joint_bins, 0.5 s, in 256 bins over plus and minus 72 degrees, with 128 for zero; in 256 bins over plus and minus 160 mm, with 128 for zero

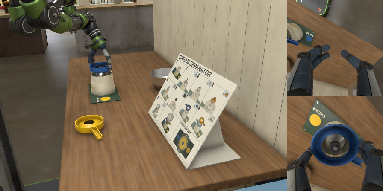R joints -55 28 58 -38 -98 -73, 434 174 153, 0 0 -100, -60 80 0, 109, tips 0 -63 146, 12 63 147, -12 63 146. L joints 36 -4 125 -39 -103 -124, 326 481 302, 0 0 -100, -30 95 0, 28, tips 0 23 145, 12 -22 147, -12 -22 147. Torso joints 814. Base. Camera 245 -1206 545, 27 88 -39, 95 -31 -4

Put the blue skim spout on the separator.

128 129 123 128 131 130 191 128 128 128 128 128 128 128 128 128 128 128 128 128 128 128 55 128 128 128 128 128 128 128 128 128 128 128 128 128
